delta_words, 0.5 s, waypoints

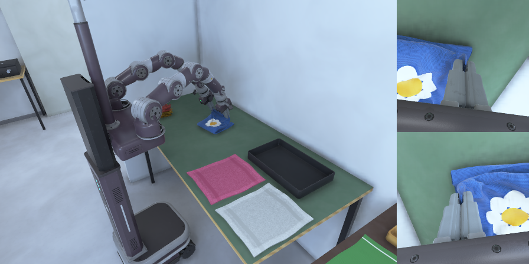R 129 761 1437, 24 93 29, -73 37 -58, 5. L 37 756 1552, 34 92 19, 70 -38 60, 4. Base. Camera 1629, -4 52 85, 100 7 0

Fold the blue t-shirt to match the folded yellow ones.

R right 7 down 42 away 7 tipaway 2 tipright 1 close 1 L right 7 down 42 away 6 tipaway 1 tipright 2 close 2 B500500500
